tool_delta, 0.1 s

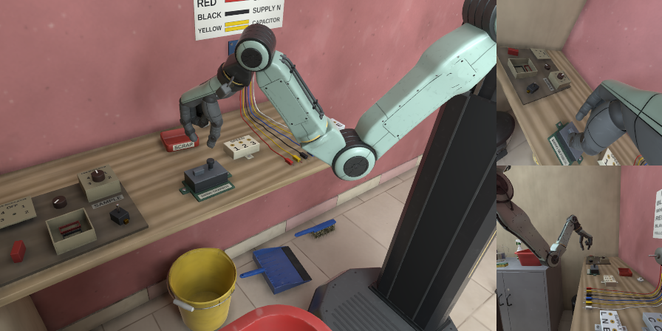R -95 450 749, 0 100 -1, -87 0 50, 16, tips 20 31 149, 20 79 150, 8 52 89, -14 48 79. Base. Camera 651, 2 57 82, 100 -3 0

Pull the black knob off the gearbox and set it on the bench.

R476511514499499518499t500501500i500501500m500500500r500500500 B500500500
